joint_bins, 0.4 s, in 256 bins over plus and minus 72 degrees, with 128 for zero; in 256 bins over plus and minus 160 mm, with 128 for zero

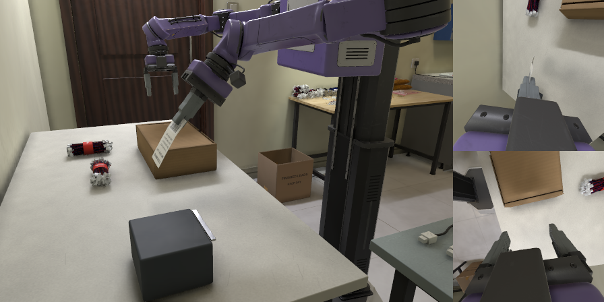R joints 83 61 90 97 -54 -93 -35, 513 -260 173, -3 24 -97, 99 12 0, 84. L joints 86 70 80 130 -116 -82 12, 512 256 197, 63 9 -77, -76 -9 -64, 0. Torso joints 795. Base. Camera 591 975 379, -23 -91 -33, -97 24 0

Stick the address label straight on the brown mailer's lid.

128 128 128 128 128 128 128 227 127 87 129 115 138 103 159 0 128 128 128 128
